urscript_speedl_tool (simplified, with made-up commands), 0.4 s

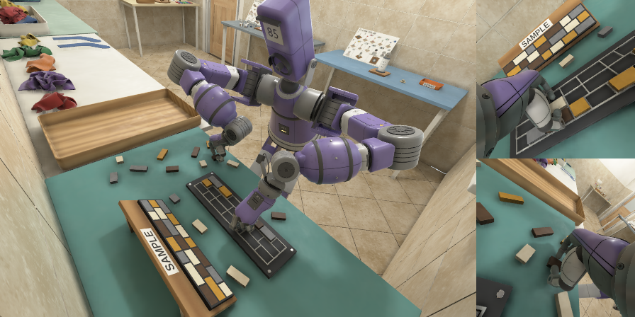R -25 600 710, 0 100 0, -53 0 85, 8, tips 18 30 106, 18 63 107, 6 43 71, -10 40 63. L 85 587 400, 8 99 8, 76 -11 64, 15, tips 18 -26 107, 17 -66 108, 6 -45 63, -10 -43 56. Base. Camera 605, 7 64 76, 99 -10 0

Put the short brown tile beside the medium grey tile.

right: speedl(in_tool([0.000, 0.000, -0.011, 0.00, 0.00, 0.00]), a=5)
right: rq_move(255)
right: set_thumb([0.000, 0.006, 0.001])
right: set_index([0.000, -0.005, 0.000])
right: set_middle([0.000, 0.000, -0.012])
right: set_ring([0.000, 0.003, -0.010])
left: speedl(in_tool([0.000, 0.002, -0.013, 0.00, 0.00, 0.00]), a=5)
left: rq_move(213)
left: set_thumb([0.001, -0.004, 0.000])
left: set_index([0.000, 0.000, 0.000])
left: set_middle([0.000, 0.003, 0.018])
left: set_ring([0.000, 0.003, 0.013])
set_base([0.000, 0.000, 0.000])
